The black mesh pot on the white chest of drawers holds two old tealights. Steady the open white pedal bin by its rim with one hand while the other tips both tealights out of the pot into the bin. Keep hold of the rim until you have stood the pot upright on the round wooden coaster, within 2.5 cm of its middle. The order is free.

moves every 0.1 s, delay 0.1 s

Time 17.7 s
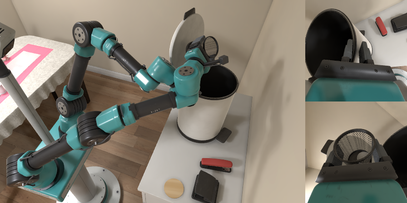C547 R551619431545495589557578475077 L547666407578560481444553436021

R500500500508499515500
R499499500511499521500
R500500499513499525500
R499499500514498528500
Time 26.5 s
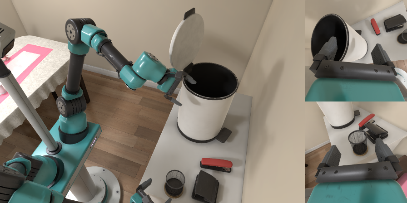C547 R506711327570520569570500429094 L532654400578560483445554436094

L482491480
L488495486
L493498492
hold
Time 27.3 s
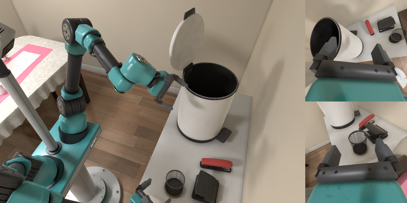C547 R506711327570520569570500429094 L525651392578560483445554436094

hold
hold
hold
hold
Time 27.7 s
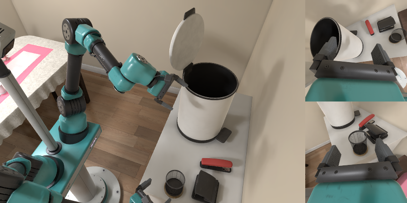C547 R506711327570520569570500429094 L525651392578560483445553436094

done
